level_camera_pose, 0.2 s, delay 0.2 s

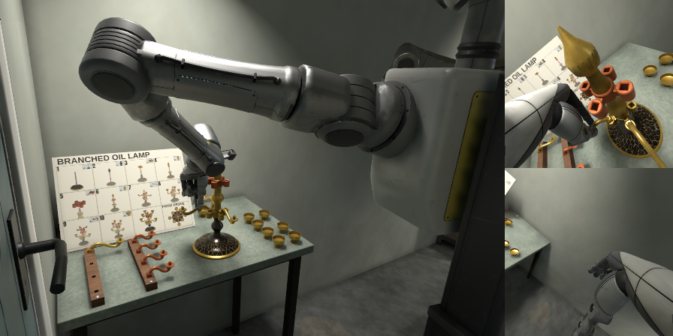R 441 136 1169, 6 100 2, -55 2 83, 104, tips 9 -10 133, 25 112 135, 7 113 135, -11 113 131. L -148 385 880, 6 99 -10, 49 -11 -87, 0, tips 17 -40 134, 17 -59 135, 7 -49 67, -11 -47 60. Base. Camera 543, 1 28 96, 100 -5 0
R610534542506600502445502583104t500500500i500500500m500500500r500500500 L463596470506599490549489413000t500500500i500500500m500500500r500500500 B500500500

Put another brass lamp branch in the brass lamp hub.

L463593471506599490549489413000t500501500i500499500r500501500
